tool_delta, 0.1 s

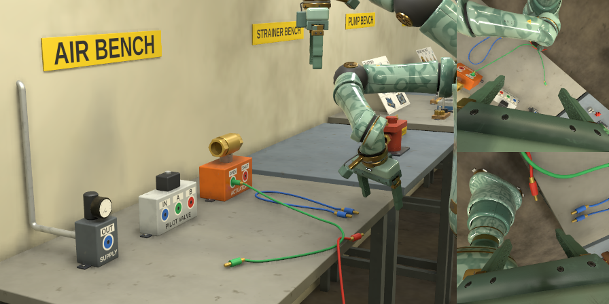R 376 474 1599, 26 90 35, -63 -11 77, 90. L 199 130 1547, 0 100 0, -6 0 -100, 110. Base. Camera 1434, 0 22 98, 100 1 0

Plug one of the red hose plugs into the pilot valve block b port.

R518509486478510510500 L500500500 B500500500
